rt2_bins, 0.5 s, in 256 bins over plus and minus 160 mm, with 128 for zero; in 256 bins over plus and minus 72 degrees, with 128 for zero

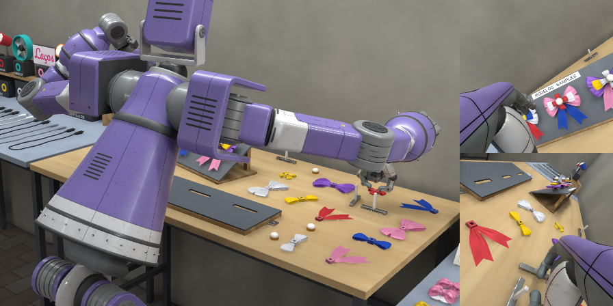R 562 -323 54, 0 0 -100, 3 100 0, 10, tips 17 29 106, 18 65 107, 6 43 74, -10 40 66. L 388 381 249, 0 0 -100, -100 0 0, 96, tips 15 12 123, 21 -106 124, 4 -106 125, -13 -107 122. Base. Camera -953 -992 690, 75 58 -32, 62 -79 3

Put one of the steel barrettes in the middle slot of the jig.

0 122 125 114 129 128 129 228 128 128 128 128 128 128 128 128 128 128 128 128 128 128 128 128 128 128 0 128 128 128 128 128 128 128 128 128 128 128 128 128 128 128
